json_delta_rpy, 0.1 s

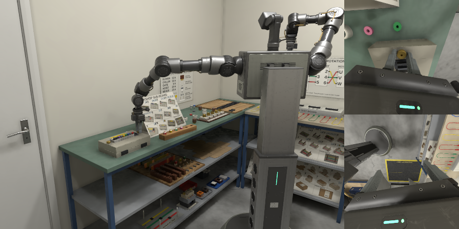R 418 -259 532, 0 0 -100, 90 -44 0, 110. L 164 814 86, 0 0 -100, -84 -55 0, 28. Base. Camera -1510 580 635, 97 0 -25, 0 -100 -1

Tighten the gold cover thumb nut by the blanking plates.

{"left": {"position": {"x": -0.1, "y": -0.4, "z": 3.3}, "grip": 0.35}}
